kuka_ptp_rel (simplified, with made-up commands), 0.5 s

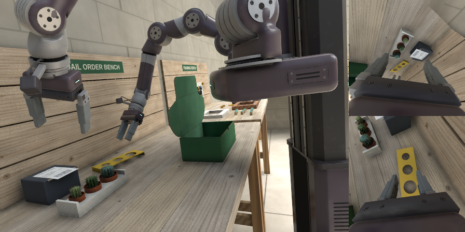R joints 13 51 31 76 79 39 35, 540 -161 101, 31 56 -77, 87 -49 0, 49. L joints 24 15 45 80 41 42 -142, 487 275 245, 27 -35 -90, 96 10 26, 94. Torso joints 861. Base. Camera 151 720 301, 18 -97 -15, -98 -16 -13

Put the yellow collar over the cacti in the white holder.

R: PTP_REL {A1 -2.16, A2 5.13, A3 0.05, A4 -4.71, A5 3.15, A6 -0.68, A7 -0.69}
R: GRIP(89.5)
L: PTP_REL {A1 0.00, A2 0.06, A3 -0.03, A4 -0.05, A5 -0.02, A6 0.02, A7 0.03}
